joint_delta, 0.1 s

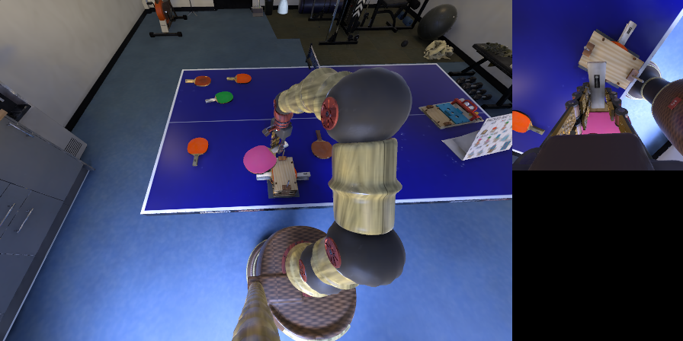R joints -6 7 32 93 0 47 64, 570 53 333, 1 -1 -100, -85 -52 0, 29. Torso joints 324. Base. Head -3 60. Camera 44 189 1038, 49 -3 -87, -5 -100 0

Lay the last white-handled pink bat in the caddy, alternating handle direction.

R555486503514499498541472
